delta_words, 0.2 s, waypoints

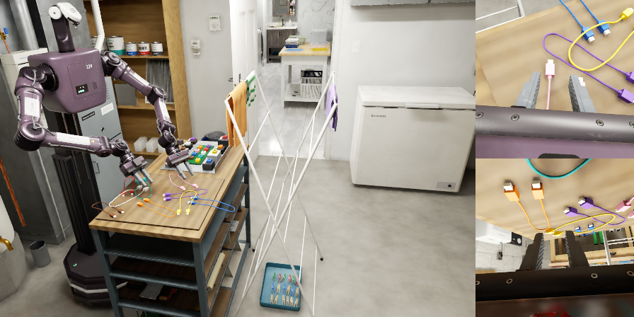R -441 749 1352, 61 69 -39, 54 0 84, 29. L -274 781 1472, 51 70 -50, -70 0 -72, 39. Base. Camera 848, -2 43 90, 100 4 0

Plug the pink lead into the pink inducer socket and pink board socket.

R down 1 tipaway 0 L right 8 up 3 away 7 tipnear 1 tipright 1 close 11 B500500500
